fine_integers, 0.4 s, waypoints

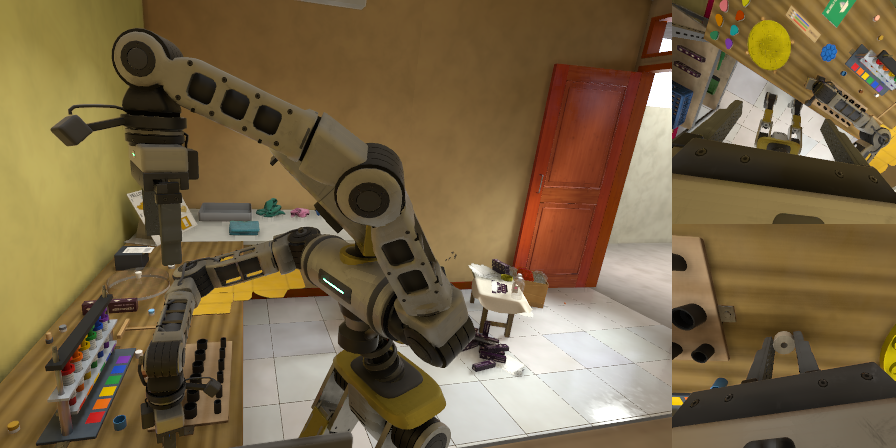R 425 -87 37, 1 0 -100, 8 100 0, 28. L 440 78 531, 0 0 -100, 0 -100 0, 110. Base. Camera 517 573 693, -55 -79 -27, -83 56 7
42453,-8670,3694,1239,31245,3,2764,43991,7773,53140,31406,25,24,11000,0,0,0

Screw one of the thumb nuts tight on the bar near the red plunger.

43652,-10012,18445,1093,31326,77,2070,43984,7761,53136,31411,26,23,11000,-8,3,-2
